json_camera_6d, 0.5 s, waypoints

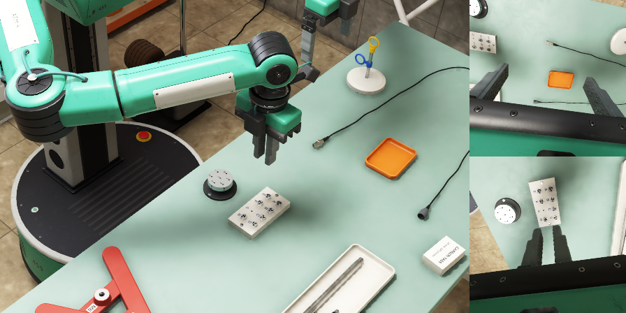R 54 -5 1399, -3 72 69, 74 48 -47, 16. L 173 -215 1471, -4 71 71, 67 -51 54, 110. Camera 1150, 4 -71 -71
{"right": {"position": [0.054, -0.005, 1.399], "rotation": [0.673, -0.495, 0.549, 0.739, 0.479, -0.474], "gripper": 0.016}, "left": {"position": [0.173, -0.215, 1.471], "rotation": [-0.742, -0.493, 0.453, 0.669, -0.508, 0.543], "gripper": 0.110}}

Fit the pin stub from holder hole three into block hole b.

{"done": true}
